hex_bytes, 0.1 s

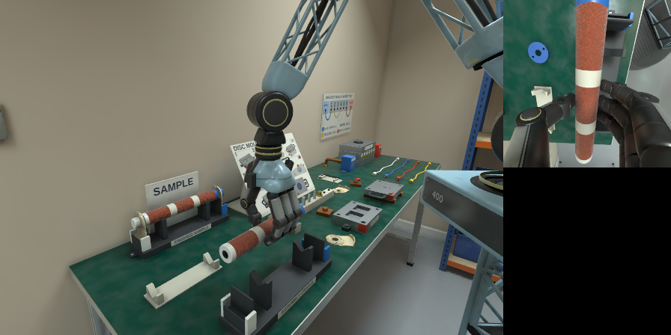R 38 327 588, 0 100 0, 75 0 -67, 33, tips 0 -30 175, 30 27 178, 0 27 178, -30 27 178. Base. Camera 482, 0 28 96, 100 0 0

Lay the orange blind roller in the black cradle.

7FB847820800800800E04800800800800800800800800800800800800800800800
